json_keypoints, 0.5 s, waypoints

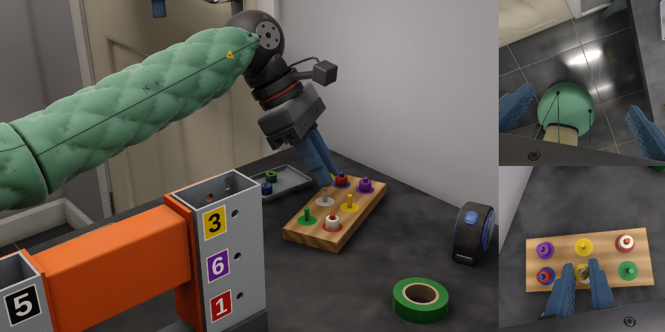R 865 -295 66, 45 -23 -86, -47 -88 0, 17. L 641 0 254, 0 0 -100, 0 -100 0, 110. Camera 706 -1126 507, 5 89 -45, 100 -8 -4
{"right": {"points": [810.9, -266.6, 169.7, 873.2, -278.5, 66.2, 856.0, -311.1, 66.1]}, "left": {"points": [641.7, -0.5, 374.2, 641.5, -65.3, 254.0, 641.4, 64.7, 254.3]}}

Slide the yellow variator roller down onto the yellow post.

{"right": {"points": [835.8, -284.2, 167.1, 894.0, -303.6, 63.5, 884.6, -321.3, 63.5]}, "left": {"points": [641.8, -0.2, 374.0, 641.7, -65.1, 254.0, 641.6, 64.9, 254.1]}}
